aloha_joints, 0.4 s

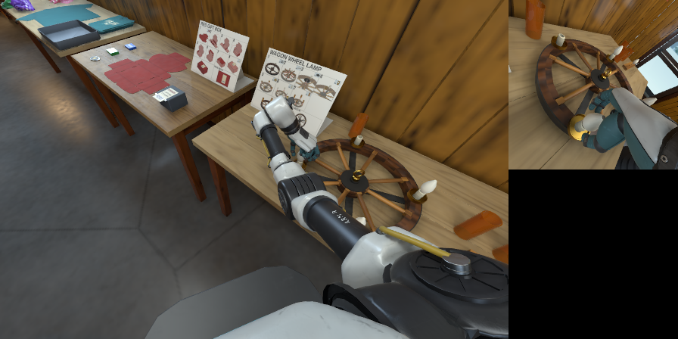R joints 46 6 48 -29 -111 116, 515 -387 909, 0 0 -100, -61 -80 0, 47, tips 14 16 124, 24 78 125, 6 78 125, -10 41 64, -22 40 57. Torso joints 407. Base. Camera 68 -29 1503, 58 -21 -78, -34 -94 0
[0.794, 0.106, 0.832, -0.502, -1.944, 2.026, 0.49, 0.014, 0.016, 0.124, 0.024, 0.078, 0.125, 0.006, 0.078, 0.125, -0.010, 0.041, 0.064, -0.022, 0.040, 0.057, 0.407, 0.000, 0.000, 0.000]

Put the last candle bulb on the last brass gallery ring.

[0.755, 0.105, 0.945, -0.538, -1.950, 1.894, 0.50, 0.014, 0.016, 0.124, 0.024, 0.078, 0.125, 0.006, 0.079, 0.125, -0.010, 0.041, 0.066, -0.022, 0.040, 0.059, 0.407, 0.000, 0.000, 0.000]
